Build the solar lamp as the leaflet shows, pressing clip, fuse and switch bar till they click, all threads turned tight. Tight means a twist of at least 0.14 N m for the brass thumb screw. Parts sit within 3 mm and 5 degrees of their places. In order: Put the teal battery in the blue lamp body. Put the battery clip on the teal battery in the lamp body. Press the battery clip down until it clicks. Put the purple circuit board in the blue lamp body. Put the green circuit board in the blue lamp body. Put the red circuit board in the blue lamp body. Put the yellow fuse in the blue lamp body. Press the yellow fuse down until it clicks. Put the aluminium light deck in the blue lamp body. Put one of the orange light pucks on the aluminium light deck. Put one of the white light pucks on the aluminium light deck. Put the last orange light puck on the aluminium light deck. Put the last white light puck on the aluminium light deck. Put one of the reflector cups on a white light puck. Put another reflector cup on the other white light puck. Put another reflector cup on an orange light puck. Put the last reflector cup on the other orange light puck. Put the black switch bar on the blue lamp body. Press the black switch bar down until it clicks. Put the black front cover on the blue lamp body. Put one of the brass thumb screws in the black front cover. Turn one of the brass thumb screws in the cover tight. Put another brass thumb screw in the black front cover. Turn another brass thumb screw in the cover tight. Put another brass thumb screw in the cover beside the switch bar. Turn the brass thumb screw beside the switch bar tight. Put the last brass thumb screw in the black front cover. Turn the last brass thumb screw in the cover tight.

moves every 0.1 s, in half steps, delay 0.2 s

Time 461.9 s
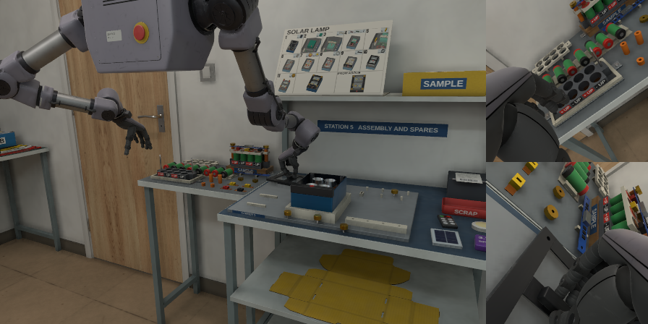C514 R549604613518596521425500566009t515532624i521556625m505556625r489540564l473538558e517528528 L398569601500600500451500413096t515512623i526395624m505394625r484394622l460398603e322500533

Ri499486494r500500497l500500498
Rr500500497l500500498
Rr500500497l500500498
hold
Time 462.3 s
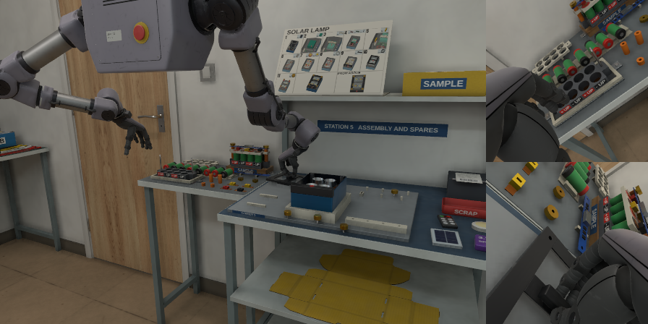C514 R549604613518596521425500566008t515533624i521556625m505556625r489540561l473538556e517528528 L398569601500600500451500413096t515512623i526395624m505394625r484394622l460398603e322500533

R501486494500504500500r500501497l500501498
R503460481500510500500
R507442459500520500500
R511438436500530500500r500501499l500501498
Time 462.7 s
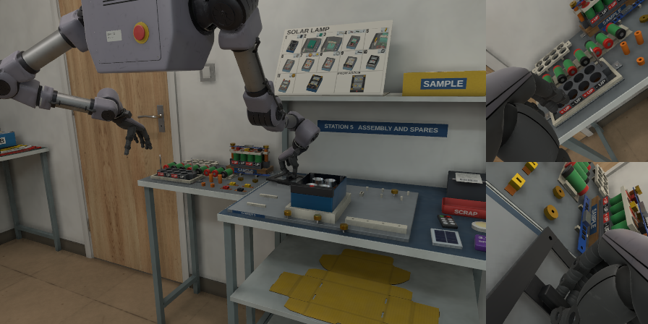C514 R549602612519596520426500568008t515533624i521556625m505556625r488540558l473538554e515531525 L398569601500600500451500413096t515512623i526395624m505394625r484394622l460398603e322500533

R513444424500538500500
R514444422500540500500
R514444420500542500500r500502499l500501499
R514446422500540500500
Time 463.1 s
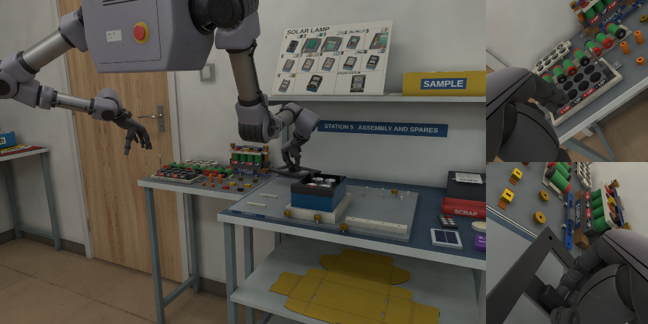C514 R551590599523596516443500582008t515533624i521556625m505556625r488542556l472539551e507541508 L398569601500600500451500413096t515512623i526395624m505394625r484394622l460398603e322499533

R514456420500540500500
R514472420499540502500
R515488423499540502500
R514494422500540500500
